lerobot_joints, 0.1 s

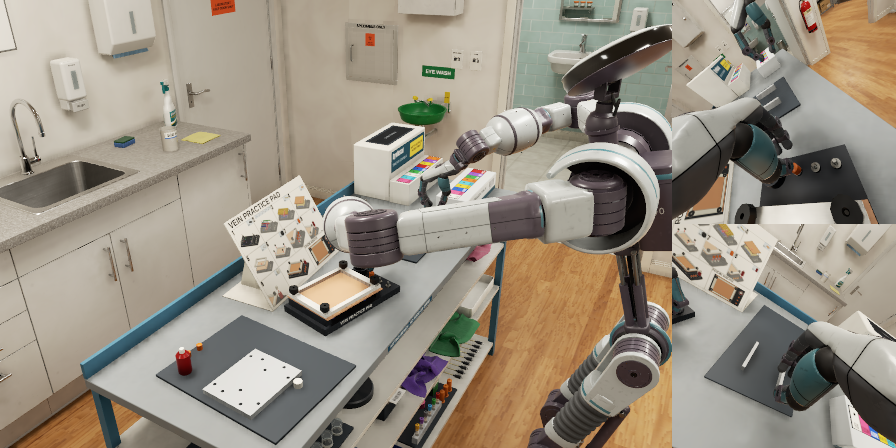R joints 97 71 -94 128 -135 66 -109, 597 -280 164, 0 1 -100, 100 -5 0, 24, tips 21 35 153, 30 80 155, 6 80 154. L joints 99 39 -105 94 116 -40 -52, 665 35 70, 1 -6 -100, -2 100 -6, 16, tips 21 -40 153, 33 -76 155, 9 -76 154. Torso joints 530. Base. Camera -115 1494 1023, 48 -76 -44, -85 -52 -3
{"right_j1.pos": 96.9, "right_j2.pos": 70.7, "right_j3.pos": -94.4, "right_j4.pos": 128.4, "right_j5.pos": -134.6, "right_j6.pos": 66.4, "right_j7.pos": -108.8, "right_grip.pos": 20, "right_thumb_x.pos": 21.3, "right_thumb_y.pos": 35.4, "right_thumb_z.pos": 152.8, "right_index_x.pos": 30.0, "right_index_y.pos": 80.2, "right_index_z.pos": 154.7, "right_middle_x.pos": 5.9, "right_middle_y.pos": 80.2, "right_middle_z.pos": 154.3, "left_j1.pos": 98.8, "left_j2.pos": 39.5, "left_j3.pos": -105.1, "left_j4.pos": 93.9, "left_j5.pos": 115.9, "left_j6.pos": -40.5, "left_j7.pos": -52.2, "left_grip.pos": 13, "left_thumb_x.pos": 20.9, "left_thumb_y.pos": -40.3, "left_thumb_z.pos": 153.0, "left_index_x.pos": 33.4, "left_index_y.pos": -76.0, "left_index_z.pos": 154.7, "left_middle_x.pos": 9.0, "left_middle_y.pos": -76.5, "left_middle_z.pos": 154.5, "t1.pos": 530.5, "forward.pos": 0.0, "left.pos": 0.0, "turn_left.pos": 0.0}

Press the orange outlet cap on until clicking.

{"right_j1.pos": 97.0, "right_j2.pos": 70.6, "right_j3.pos": -94.4, "right_j4.pos": 128.1, "right_j5.pos": -134.4, "right_j6.pos": 66.3, "right_j7.pos": -109.0, "right_grip.pos": 21, "right_thumb_x.pos": 21.4, "right_thumb_y.pos": 34.7, "right_thumb_z.pos": 152.9, "right_index_x.pos": 30.0, "right_index_y.pos": 80.3, "right_index_z.pos": 154.7, "right_middle_x.pos": 6.0, "right_middle_y.pos": 79.6, "right_middle_z.pos": 154.3, "left_j1.pos": 97.6, "left_j2.pos": 39.1, "left_j3.pos": -105.1, "left_j4.pos": 92.9, "left_j5.pos": 116.0, "left_j6.pos": -40.0, "left_j7.pos": -53.4, "left_grip.pos": 14, "left_thumb_x.pos": 21.3, "left_thumb_y.pos": -39.2, "left_thumb_z.pos": 153.4, "left_index_x.pos": 33.4, "left_index_y.pos": -75.5, "left_index_z.pos": 154.7, "left_middle_x.pos": 9.0, "left_middle_y.pos": -76.4, "left_middle_z.pos": 154.5, "t1.pos": 529.9, "forward.pos": 0.0, "left.pos": 0.1, "turn_left.pos": 0.0}
